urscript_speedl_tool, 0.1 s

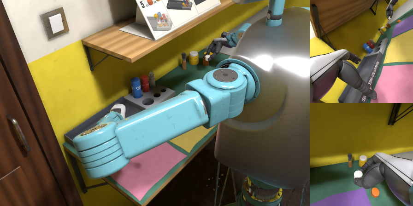R 206 701 1291, -58 81 -10, -17 0 99, 11, tips 17 29 124, 16 65 125, 7 45 63. L -180 696 817, -4 93 37, 9 37 -92, 96, tips 15 12 123, 21 -106 124, 4 -106 125. Base. Camera 813, -5 60 80, 100 9 0

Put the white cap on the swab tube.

speedl(in_tool([0.168, -0.083, 0.091, 0.05, 0.03, 0.04]), a=5) # right
rq_move(255) # right
set_thumb([0.000, 0.000, 0.000]) # right
set_index([0.000, 0.000, 0.000]) # right
set_middle([0.000, 0.000, 0.000]) # right
speedl(in_tool([0.000, 0.000, 0.000, 0.00, 0.00, 0.00]), a=5) # left
rq_move(0) # left
set_thumb([0.000, 0.000, 0.000]) # left
set_index([0.000, 0.000, 0.000]) # left
set_middle([0.000, 0.000, 0.000]) # left
set_base([0.000, 0.000, 0.00])
